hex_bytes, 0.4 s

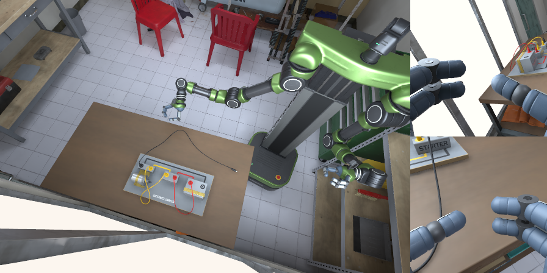R -197 1144 655, -63 39 -67, -74 -7 66, 24, tips 0 -21 129, 12 20 131, -12 20 131. L 618 936 229, -95 -18 -27, -32 51 80, 24, tips 0 21 129, 12 -20 131, -12 -20 131. Base. Camera 2095, 4 91 42, 100 -4 0

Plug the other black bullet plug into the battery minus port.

8207D47FB7FC7FF7F5CFA8008008008008008008008008007DD7D77E7800800800CFD800800800800800800800800800B27AA76B5
